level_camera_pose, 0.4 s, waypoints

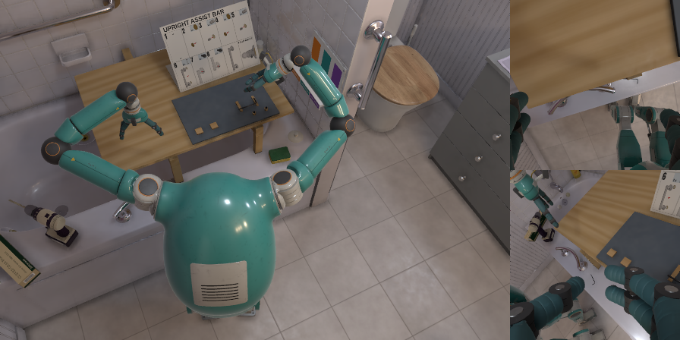R 1 1203 1105, -75 66 0, 30 33 90, 19, tips 0 -19 145, 12 18 146, -12 18 146. L -415 1356 998, 0 100 0, 100 0 7, 126, tips 0 75 145, 12 -74 147, -12 -74 147. Base. Camera 2329, 2 85 53, 100 -2 0
R500801526425566500530533590019t500500500i500500500m500500500 L396839499500600500600500507126t500500500i500500500m500500500 B500500500

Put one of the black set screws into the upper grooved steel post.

R492828537454589498560532573020
